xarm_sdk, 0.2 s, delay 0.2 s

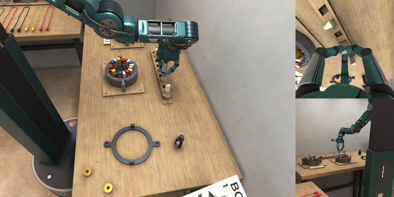R 540 167 86, 0 0 -100, 74 -67 0, 7, tips 0 -13 151, 10 6 151, -10 6 151. Base. Camera 510 -456 665, -4 62 -78, 99 13 5
arm.set_servo_cartesian([540.0, 167.2, 85.7, 179.9, 0.0, 47.8])
arm.set_gripper_position(39)
arm.move_thumb(0.0, -12.6, 150.9)
arm.move_index(9.9, 5.7, 151.1)
arm.move_middle(-9.7, 5.6, 151.2)
base.move(0.0, 0.0, 0.0)

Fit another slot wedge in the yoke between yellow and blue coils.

arm.set_servo_cartesian([543.2, 169.5, 146.3, 179.9, -1.6, 32.8])
arm.set_gripper_position(24)
arm.move_thumb(0.0, 5.4, 141.1)
arm.move_index(-12.2, -7.3, 135.1)
arm.move_middle(13.4, -7.4, 134.2)
